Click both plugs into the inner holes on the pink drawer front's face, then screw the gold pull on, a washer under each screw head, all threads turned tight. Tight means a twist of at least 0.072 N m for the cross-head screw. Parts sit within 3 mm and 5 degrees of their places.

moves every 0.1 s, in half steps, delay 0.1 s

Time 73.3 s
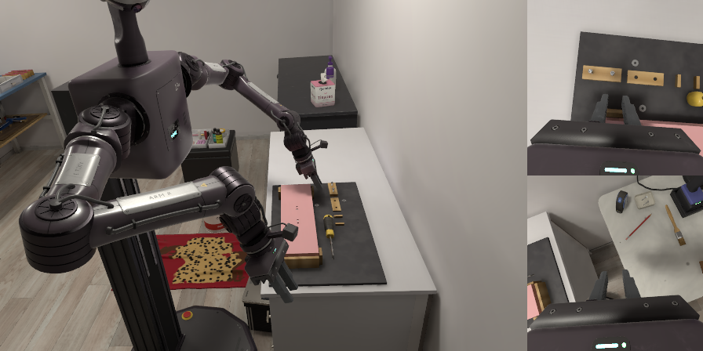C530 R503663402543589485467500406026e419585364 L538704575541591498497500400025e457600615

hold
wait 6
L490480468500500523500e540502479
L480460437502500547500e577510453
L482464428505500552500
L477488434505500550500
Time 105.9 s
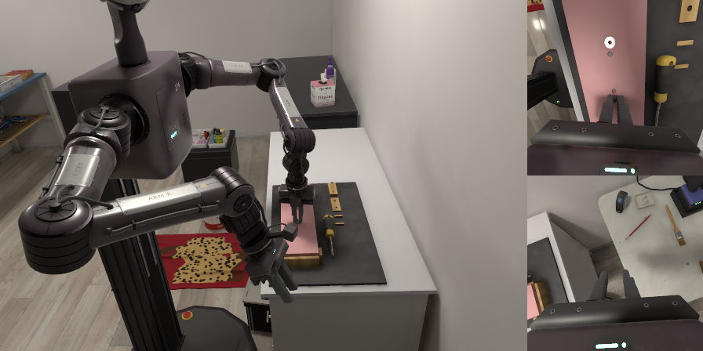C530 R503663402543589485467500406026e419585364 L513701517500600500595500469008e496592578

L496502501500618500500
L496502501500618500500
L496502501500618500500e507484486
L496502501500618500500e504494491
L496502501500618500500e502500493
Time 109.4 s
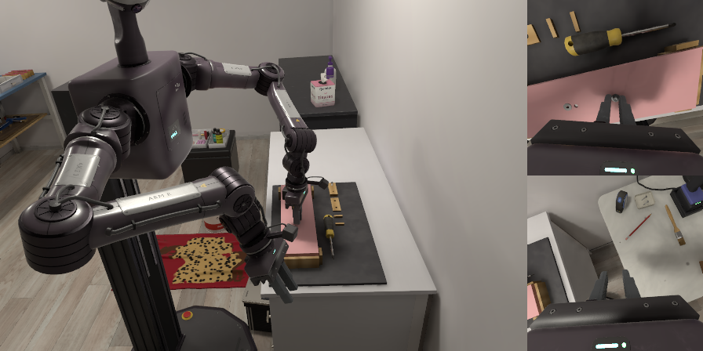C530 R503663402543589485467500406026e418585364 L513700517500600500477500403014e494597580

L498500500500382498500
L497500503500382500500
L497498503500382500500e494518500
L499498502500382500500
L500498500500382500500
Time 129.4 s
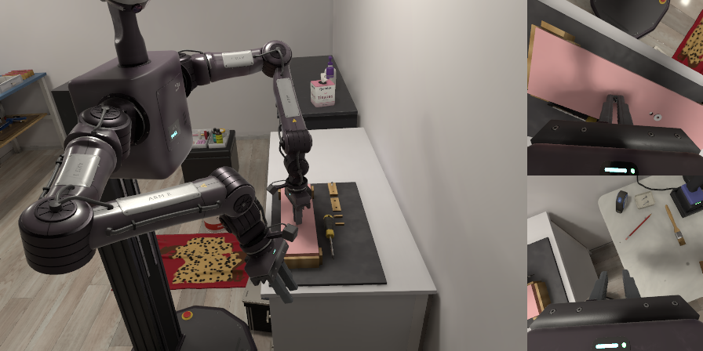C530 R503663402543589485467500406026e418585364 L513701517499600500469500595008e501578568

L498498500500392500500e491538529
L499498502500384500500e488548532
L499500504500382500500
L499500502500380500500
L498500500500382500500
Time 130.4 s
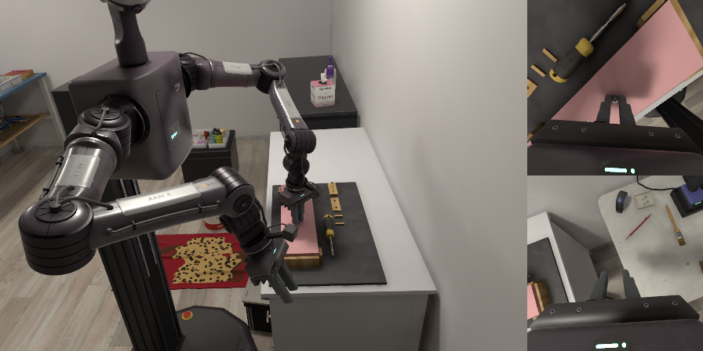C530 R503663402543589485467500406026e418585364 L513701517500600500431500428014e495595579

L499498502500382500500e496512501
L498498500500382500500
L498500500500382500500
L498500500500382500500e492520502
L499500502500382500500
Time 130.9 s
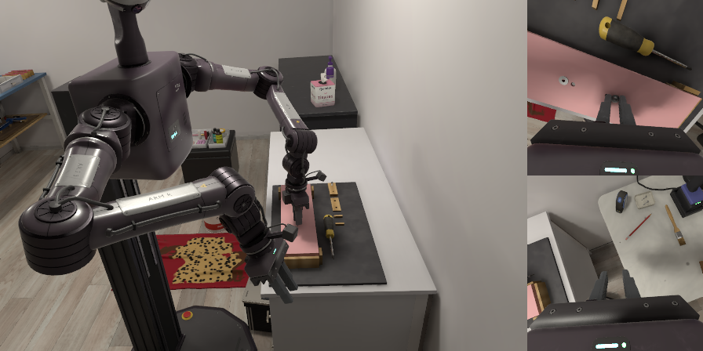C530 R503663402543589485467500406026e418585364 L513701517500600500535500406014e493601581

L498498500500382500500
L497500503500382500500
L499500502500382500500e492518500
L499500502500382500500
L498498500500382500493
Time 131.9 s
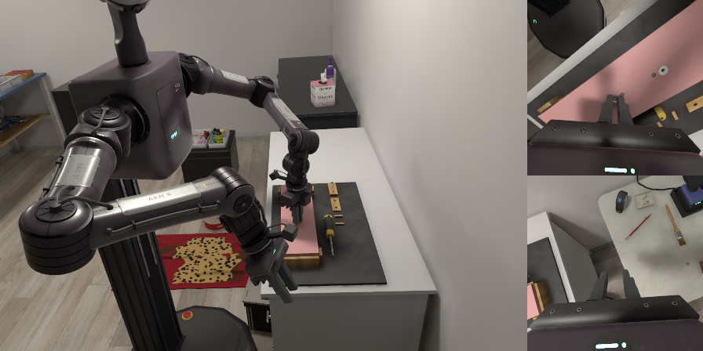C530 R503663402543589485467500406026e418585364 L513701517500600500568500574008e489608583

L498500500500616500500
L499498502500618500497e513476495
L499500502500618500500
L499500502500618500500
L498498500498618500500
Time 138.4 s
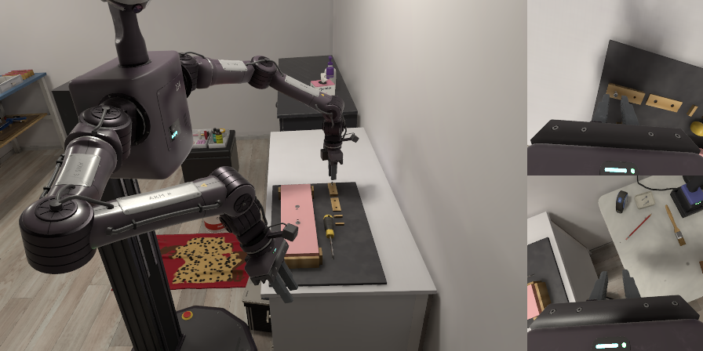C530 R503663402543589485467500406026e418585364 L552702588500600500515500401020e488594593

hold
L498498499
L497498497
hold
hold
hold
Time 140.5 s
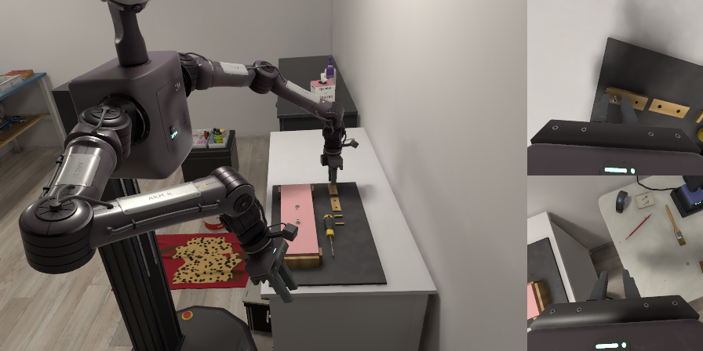C530 R503663402543589485467500406026e418585364 L552708588500600500514500401020e489597590

L496498499
hold
hold
hold
L498498500500500498497
hold
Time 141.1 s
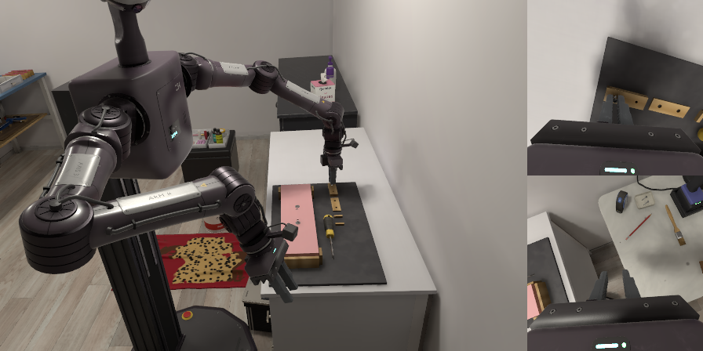C530 R503663402543589485467500406026e418585364 L552708588500600500514500401008e489597590

L496498501500500500500
hold
L498494499
L498478499
L498458500500494500500e499470511
L495434497500474500500e493462522
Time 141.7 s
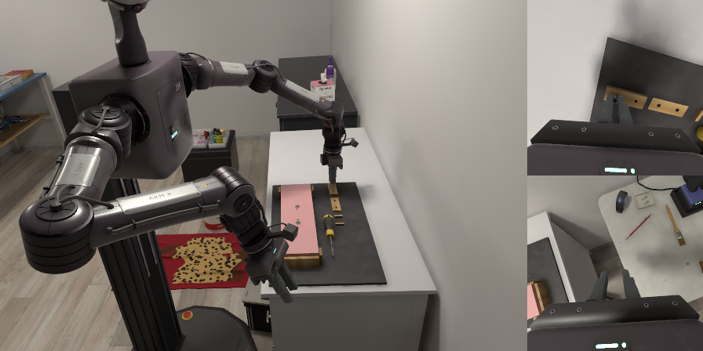C530 R503663402543589485467500406026e418585364 L552706588500600500514500401008e488596591

L490418492500454500500
L480434478500440500500
L470464464500432502500
L461486452500428502500
L457492447500426500500
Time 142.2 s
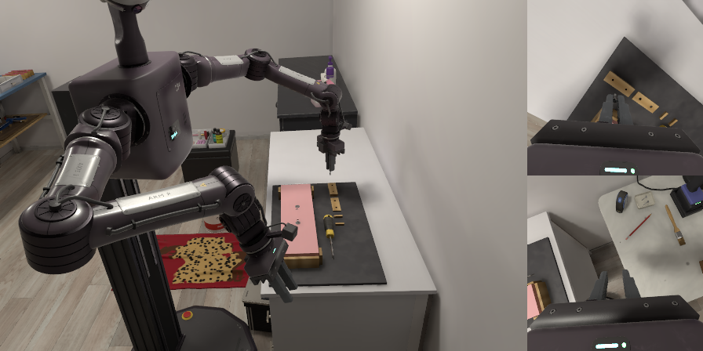C530 R503663402543589485467500406026e418585364 L548690583500600500555500417007e483589600

L457494445500426500500
L455494446500428500500
L455496446500428500500
L457496445498426500500
L457498445498426500500e500508498
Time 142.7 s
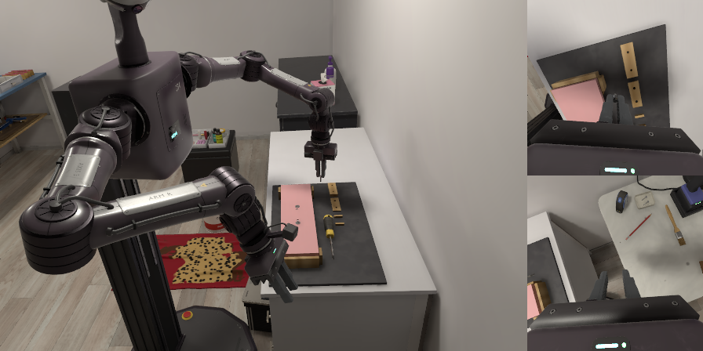C530 R503663402543589485467500406026e418585364 L536689567500600500597500478007e478592604

L457498447500426500500e503506495
L455500446500426500500e504512493
L455500446500428500500e509514487
L457500445499428502500
L457500447498426500500
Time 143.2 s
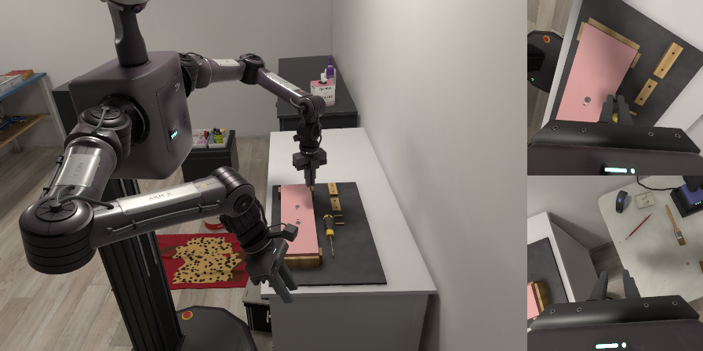C530 R503663402543589485467500406026e418585364 L526689553500600501592499539007e479594603

L458502449500426500500
L461504452500432500500
L474518470500456500500
L488528487498482500500
L496520499
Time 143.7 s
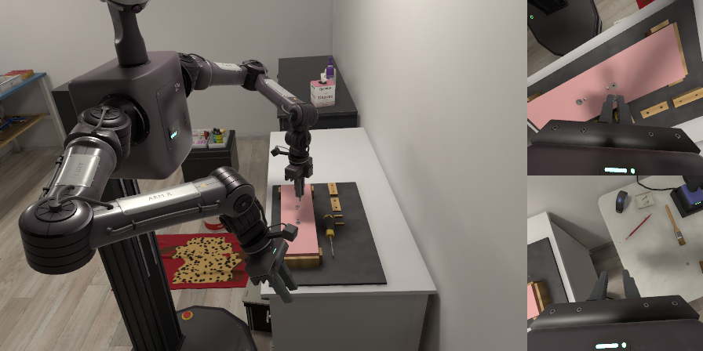C530 R503663402543589485467500406026e418585364 L516691540500600500554500584007e480599600

hold
L498500500
hold
hold
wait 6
L491502506
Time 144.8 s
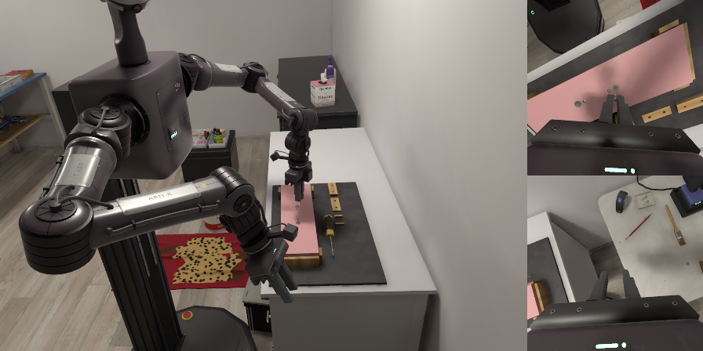C530 R503663402543589485467500406026e418585364 L516694540500600500553501585007e480600599

L484504510
L486506510
L493506506
L497504503
L498504500
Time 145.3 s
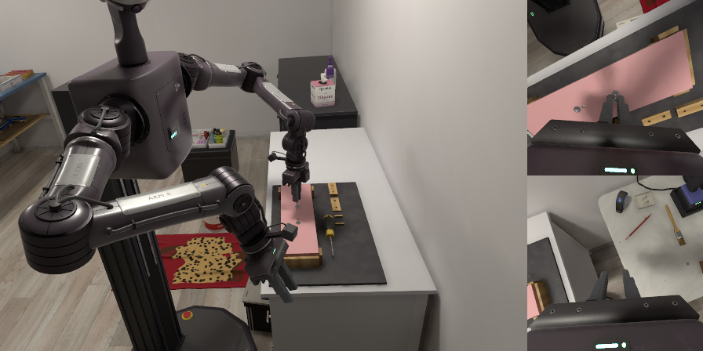C530 R503663402543589485467500406026e418585364 L514695541500600500553501585007e479600601

hold
L498502500
L496500501
hold
hold
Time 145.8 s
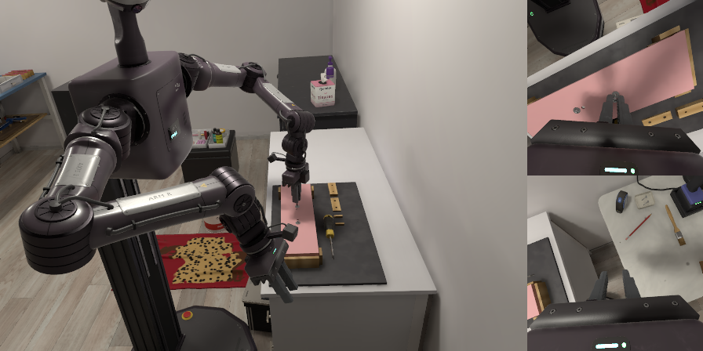C530 R503663402543589485467500406026e418585364 L513696541500600500553501585007e479600601

L498500500
L498502500
L498504500
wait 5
L499500502
hold
hold
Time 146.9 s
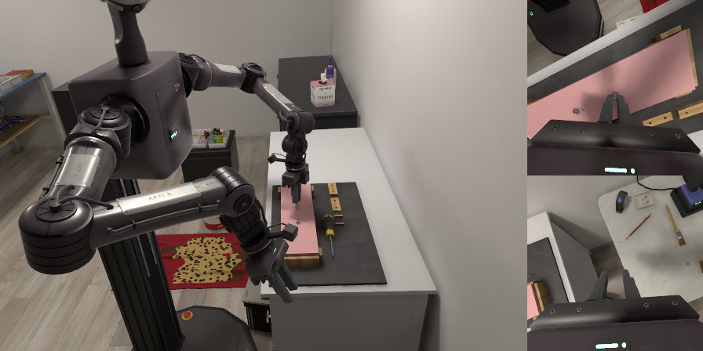C530 R503663402543589485467500406026e418585364 L514697541500600500553501585007e479601601

hold
L498506500
L498514500
L498516500
L498512500
L498508500
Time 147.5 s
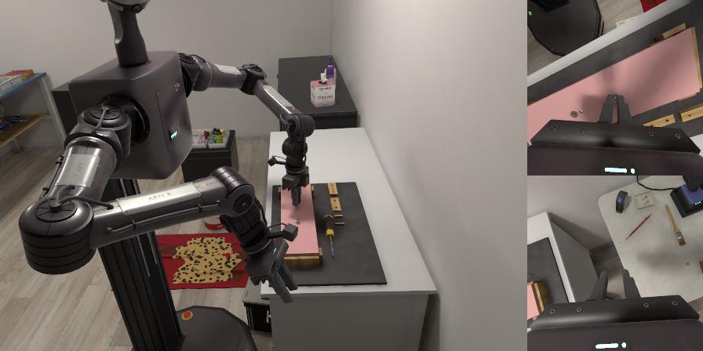C530 R503663402543589485467500406026e418585364 L513700541500600500553501585007e479602600

L499506502
hold
hold
L499502502502500500500
hold
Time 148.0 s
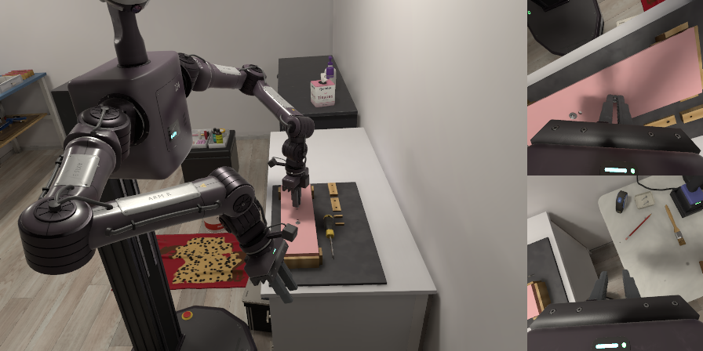C530 R503663402543589485467500406026e418585364 L513701541500600500553500585007e479602600

hold
L498502500500548500500e509490496
L499502502500598500500
L498502500500618500500
L498502500500618500500
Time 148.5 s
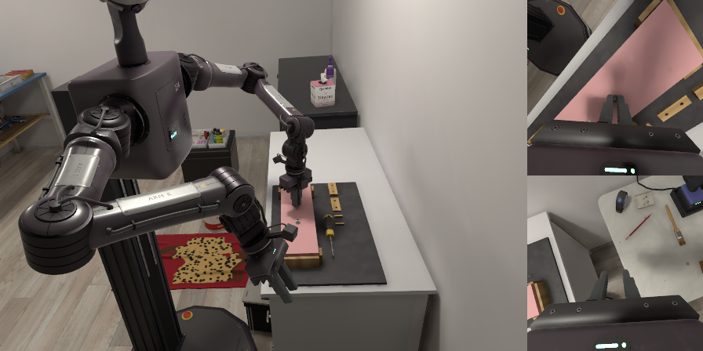C530 R503663402543589485467500406026e419585364 L514701541500600500585500552007e480600599

L498502500500618500500
L498502500500620500500e513484493
L498502500500620500500
L498502500500620500500
L496502501500618500500
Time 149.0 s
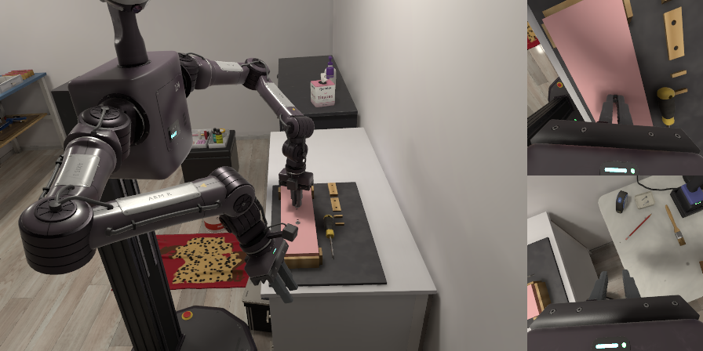C530 R503663402543589485467500406026e419585364 L514701541500600500585500447007e482597599

L496502501500618500500e513482493
L496502501500620500500
L496502501500620500500
L496502501500618500500
L497502503500618500500
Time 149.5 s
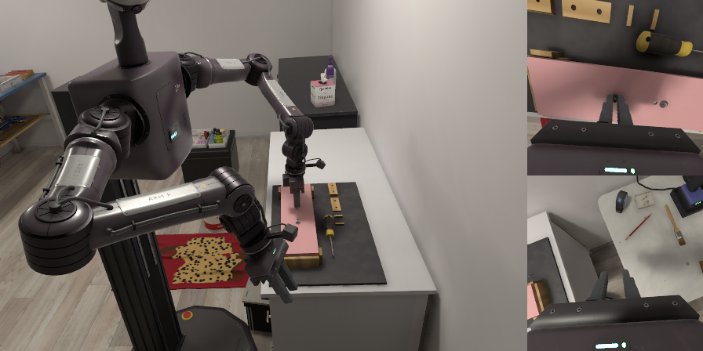C530 R503663402543589485467500406026e418585364 L514701541500600500490500401007e484593598

L497502503500620500500e513478488
L497502503500620500500
L497502503500618500500
L497502503500618500500
L499502502500618500500
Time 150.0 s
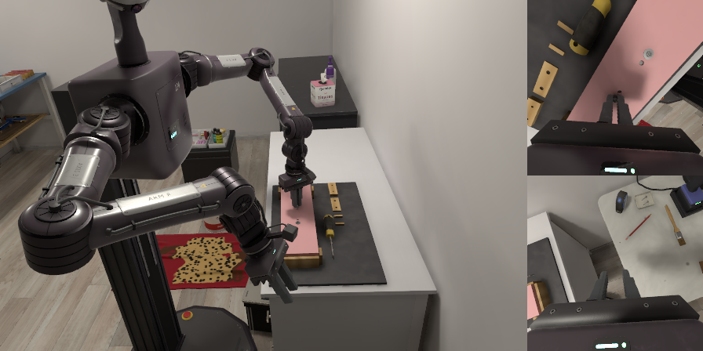C530 R503663402543589485467500406026e418585364 L514701541500600499403500475007e487587595

L499502504500618500500e509494487
L499502504502618500500
L499502504502610500500
L499502504500570500500
hold
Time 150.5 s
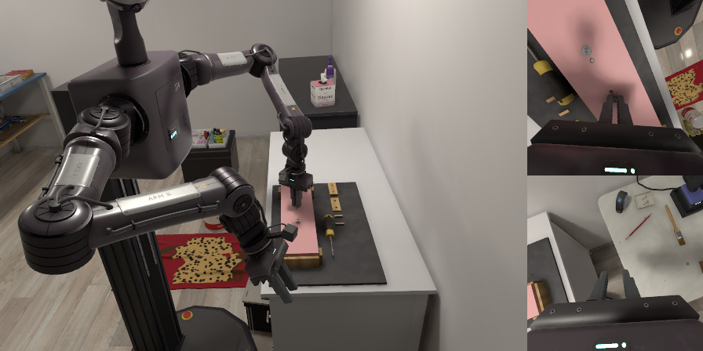C530 R503663402543589485467500406026e418585364 L514701541500600500422500563007e489584593

L499502502500504500500
hold
L499500502500492500506
L499500502500450500500
L499498502500406500500
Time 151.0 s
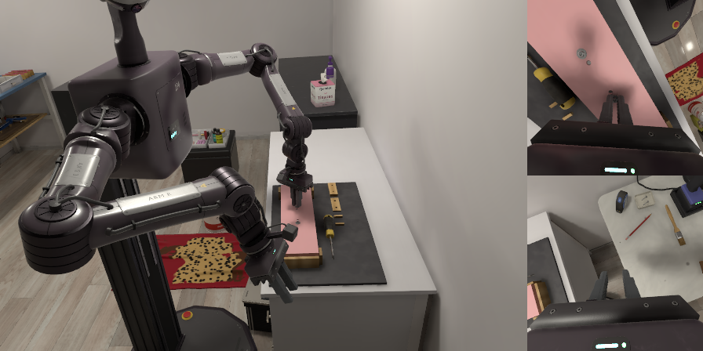C530 R503663402543589485467500406026e419585364 L514701541500600500421500561008e489584593

L499498502500386500500
L499498502500382500500
L498500500500380500500
L498500500502382500500
L500498500502382500500e498512500
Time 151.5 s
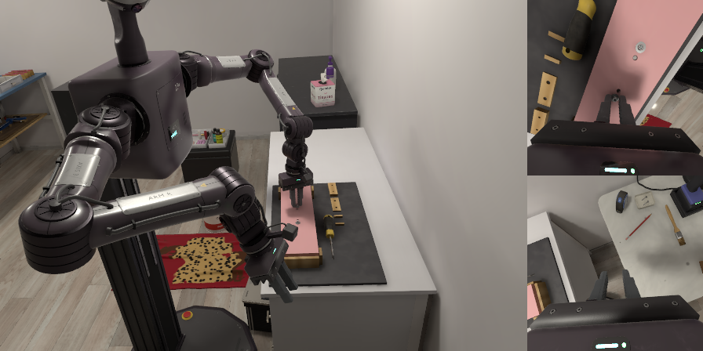C530 R503663402543589485467500406026e418585364 L514701541500600500409500459013e486589596

L498498500500382498500
L498498500500382498500
L496500501500382500500
L498500500500382500500
L499500502500382500500
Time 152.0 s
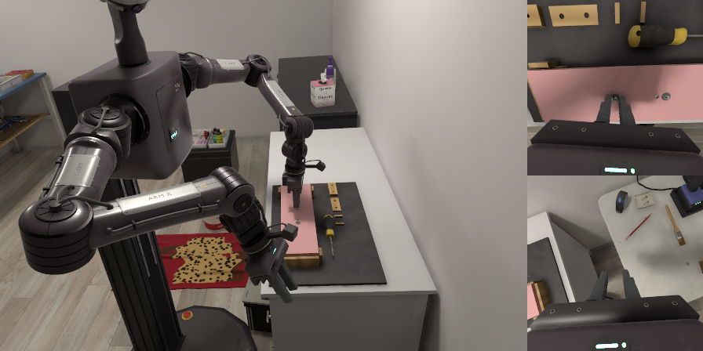C530 R503663402543589485467500406026e418585364 L513701541500600500496500400013e483594598

L500498500500382500500e496512501
L498498500500382500500
L500498500500382500500
L498500500500382500500
L498500500500382500500e498510499
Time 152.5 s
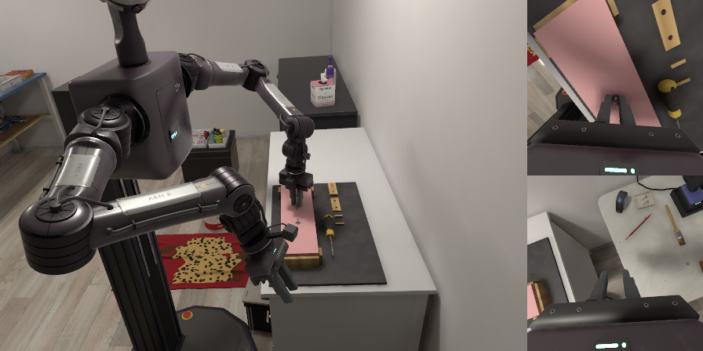C530 R503663402543589485467500406026e418585364 L514700541500600500588500453013e481598599

L498500500500382500500
L498500500500382500500
L498500500500382500500
L499498502500382500500
L498498500500382500493
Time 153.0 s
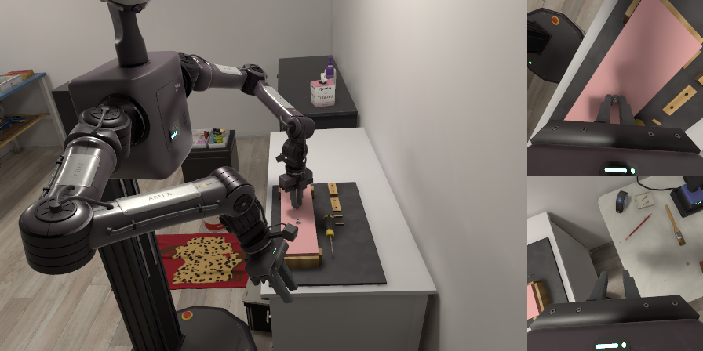C530 R503663402543589485467500406026e418585364 L514701541500600500581500558013e479602600

L498498500500382500500e498508499
L498500500500398500500
L498500500500480500500
L498500500500570500500
L498500500500612500500
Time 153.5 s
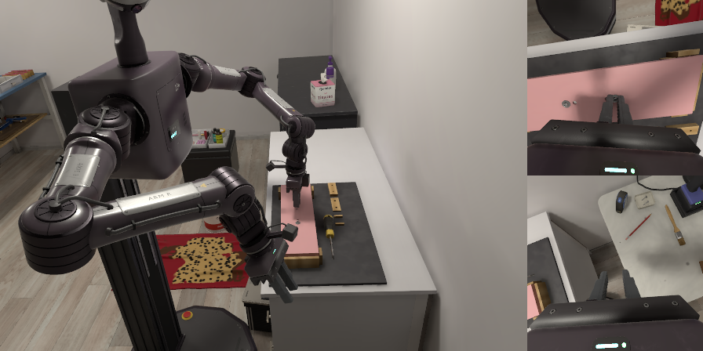C530 R503663402543589485467500406026e418585364 L514701541500600500543500590008e478604600

L498500500500618500497
L498500500500618500500e511486495
L498500500500618500500
L498500500500618500500
L498500500500618500500e511484495
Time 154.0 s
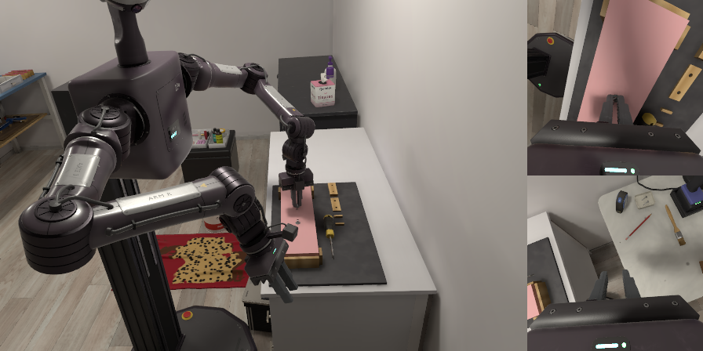C530 R503663402543589485467500406026e418585364 L514701541500600500599500512008e480601599

L498500500500618500500
L498500500500618500500
L498500500500618500500
L498500500500618500500
L498500500500618500500e511482495
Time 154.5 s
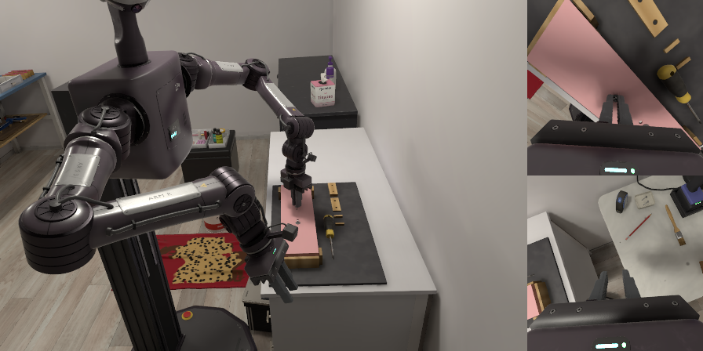C530 R503663402543589485467500406026e418585364 L514701541500600501555500416008e482597599

L498500500498618500500
L498500500500618500500
L498500500500618500500
L498500500500618500500e512482491
L498500500500618500500
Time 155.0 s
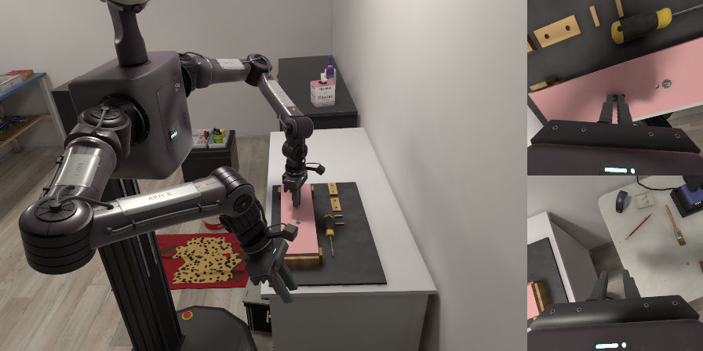C530 R503663402543589485467500406026e418585364 L514701541500600500449500414008e484593597

L498500500500620500500
L498500500498618500500
L498500500498618500500e512482489
L498500500500618500500
L499500502500618500500
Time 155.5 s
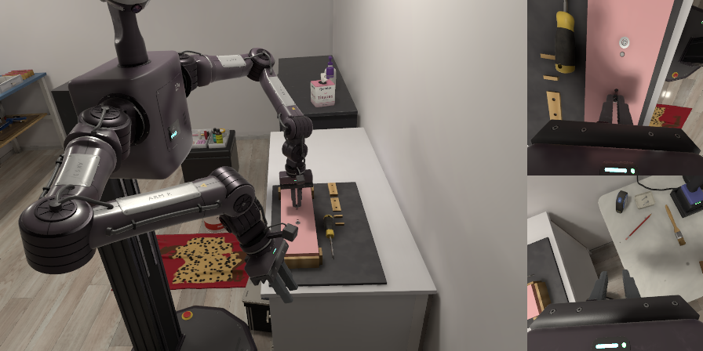C530 R503663402543589485467500406026e418585364 L514701541500600500400500509008e487588596

L499500502500610500500
L499500502500570500500
hold
hold
hold
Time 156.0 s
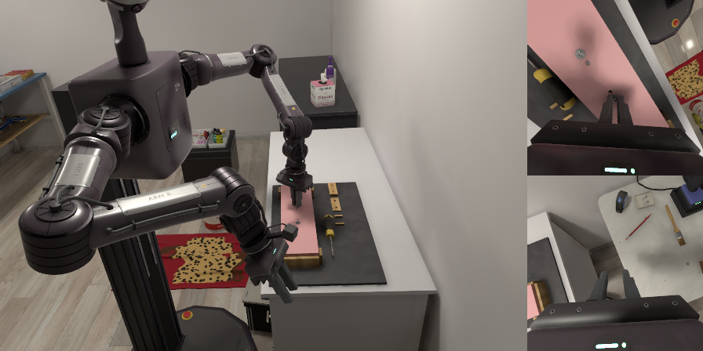C530 R503663402543589485467500406026e418585364 L514701541500600500425500567007e488585594

L498500500500450500506e500504500
L498500500500402500500
L498500500500384500500
L499500502500382500500
L498498500500382500500
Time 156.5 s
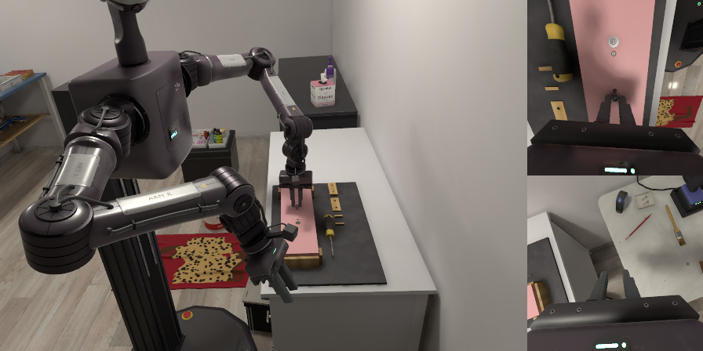C530 R503663402543589485467500406026e418585364 L514701541500600500400500503013e487587595

L498498500500382500500e495516503
L498498500500382500500
L498498500500380500500
L498500500500382500500
L499500502502382500500
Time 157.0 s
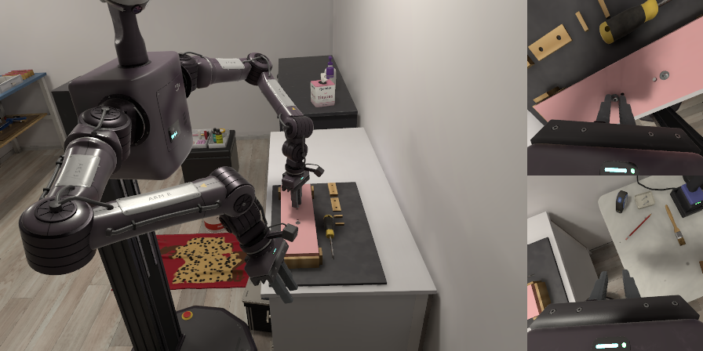C530 R503663402543589485467500406026e418585364 L514701541500600500463500407013e484593598

L498498500502382500500e498512499
L498498500500382500500
L500500500500382498500
L499500502500382500500
L498498500500382500500
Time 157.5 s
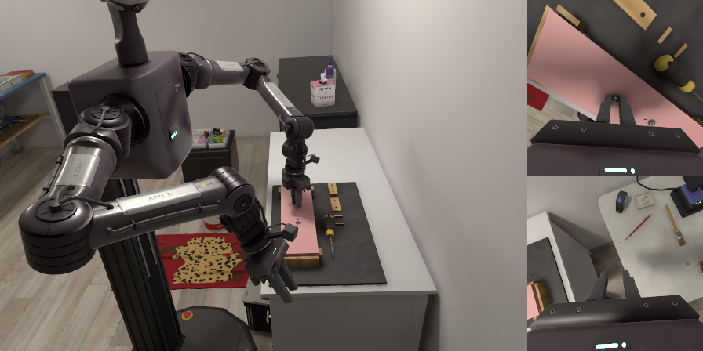C530 R503663402543589485467500406026e418585364 L514701541500600500559500419013e482596599

L498498500500382500500e498510499
L498500500500382500500
L500500500500382500500
L498500500500382500500
L498498500500382500500
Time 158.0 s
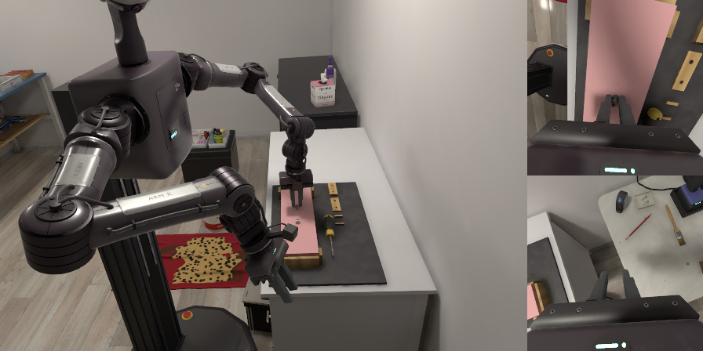C530 R503663402543589485467500406026e418585364 L514701541500600500598500518013e480600599

L498498500500382500500e498510499
L499500502500382500493
L498500500500382500500
L498498500500398500500
L498498500500480500500
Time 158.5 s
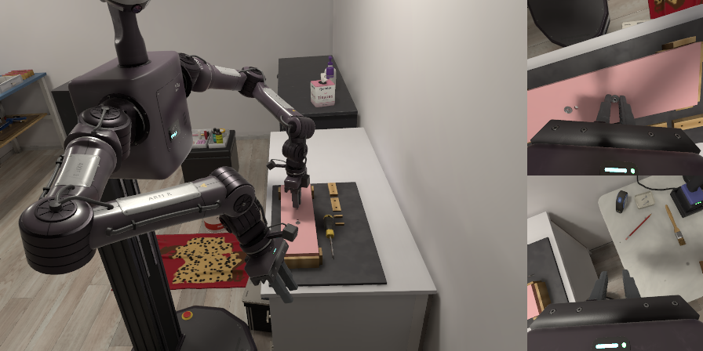C530 R503663402543589485467500406026e418585364 L514701541500600500529500596012e478604600

L498500500500570500500e510488498
L498500500500610500500
L498500500500618500497
L498500500500620500500
L498498500500618500500
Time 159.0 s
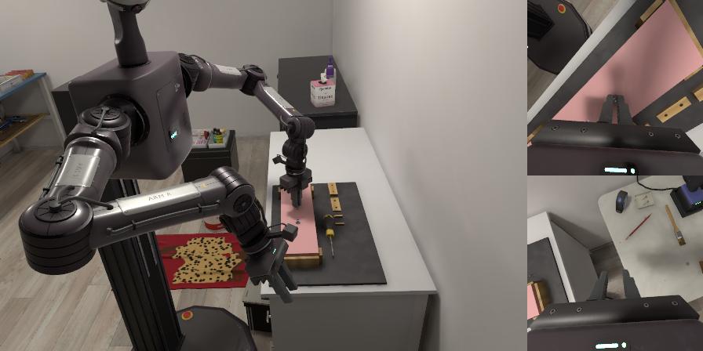C530 R503663402543589485467500406026e418585364 L514701541500600500584500554007e479602600

L498500500500618500500e511484495
L498500500500618500500
L498498500500618500500
L499498502500618500500
L498500500500618500500e511484495
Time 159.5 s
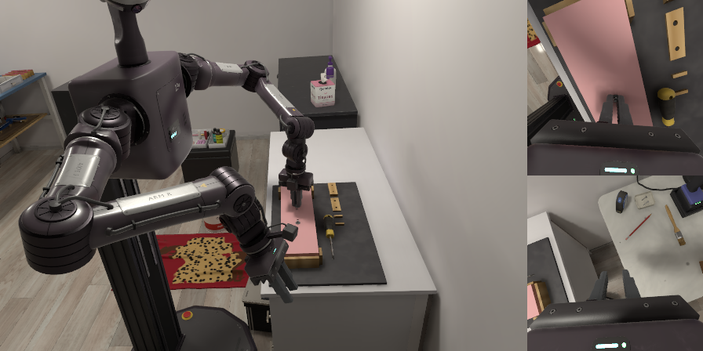C530 R503663402543589485467500406026e418585364 L514701541500600500579500439007e481598599

L498500500500618500500
L498498500500618500500
L498498500500620500500
L499498502500618500500e511482493
L499500502500618500500
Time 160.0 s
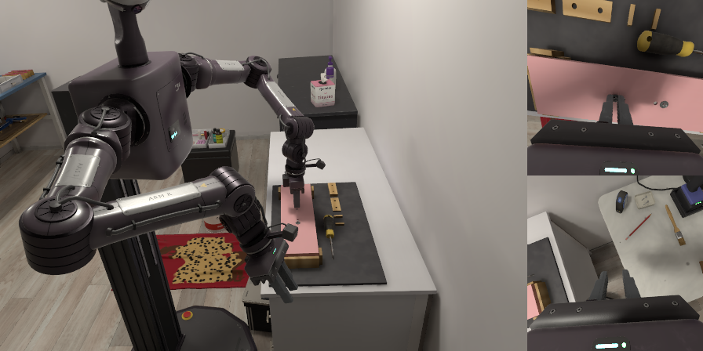C530 R503663402543589485467500406026e418585364 L514701541500600500490500400007e483595598

L498498500500618500500
L498498500498618500500
L498500500498618500500e512480491
L498498500500618500500
L498498500500618500500
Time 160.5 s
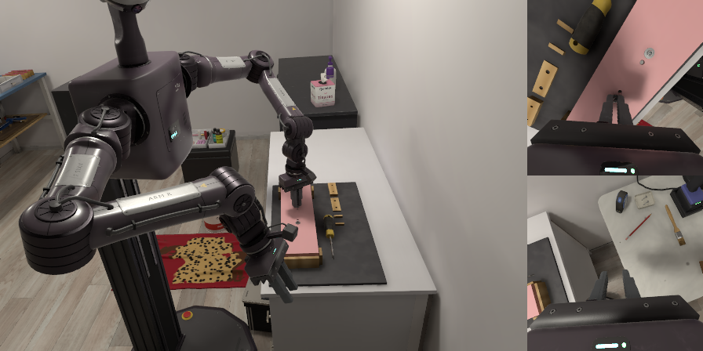C530 R503663402543589485467500406026e418585364 L514701541500600500407500464007e486590596

L498500500500618500500
L499498502500618500500
L499498502500610500500e513476486
L498498500500570500500
hold
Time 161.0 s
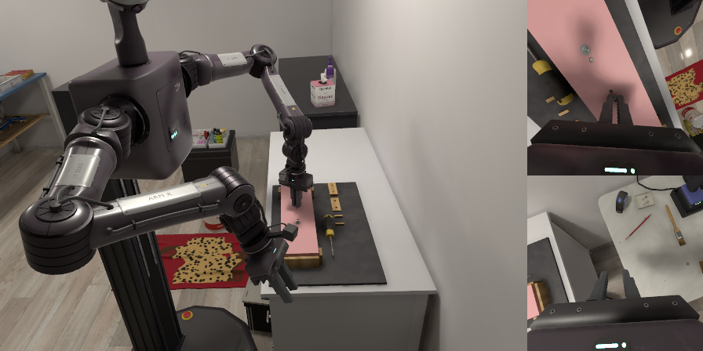C530 R503663402543589485467500406026e418585364 L514701541500600500423500563007e489585594

hold
hold
L499500502500450500507
L499500502500400500500
L498498500500384498500
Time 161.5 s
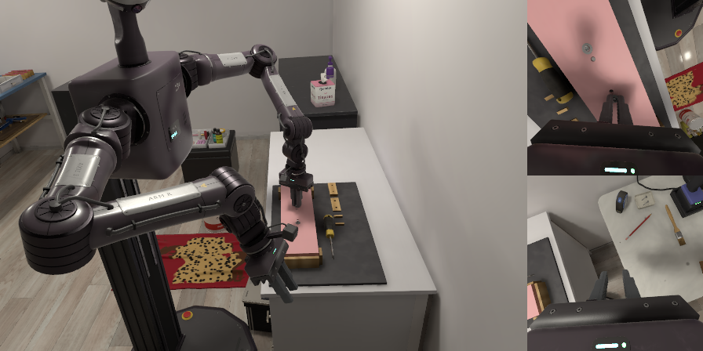C530 R503663402543589485467500406026e418585364 L514701541500600500407499535007e488586594

L498498500500382498500
L498500500500382500500
L499500502500382500500e495516503
L498498500500382500500
L498498500500382500500
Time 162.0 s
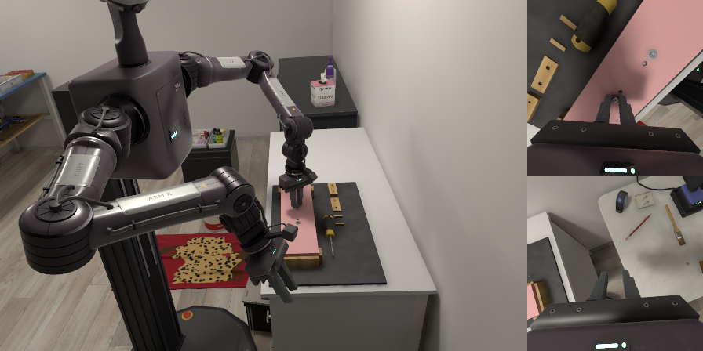C530 R503663402543589485467500406026e418585364 L514701541500600500427500432014e485591597

L498500500500382500500
L498500500500382498500
L499498502500382498500e494512501
L499498502500382500500
L500500500500382500500
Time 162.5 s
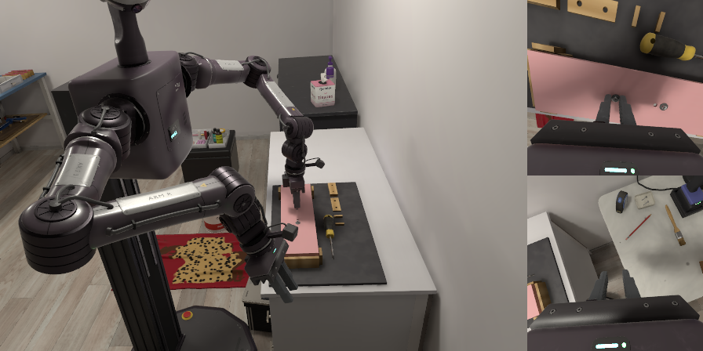C530 R503663402543589485467500406026e418585364 L514701541500600500518500402014e483595598

L498500500500382500500
L498498500500382500500
L498498500500382500500e498512499
L498500500500382500500
L498498500500382500500
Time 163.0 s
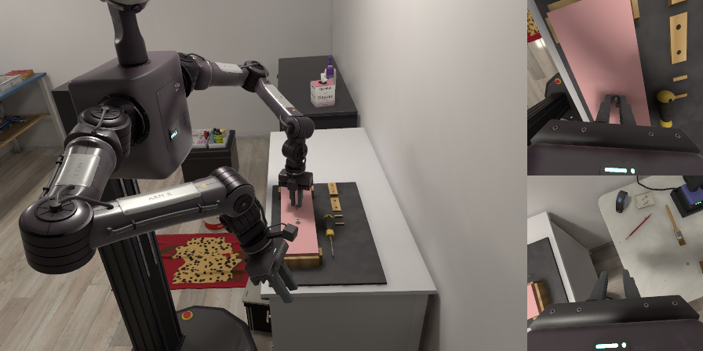C530 R503663402543589485467500406026e418585364 L514701541500600500596500473014e481599599

L498500500500380500500
L498500500500382500500e496512499
L498498500500382500500
L498498500500382500492
L498500500500382500500
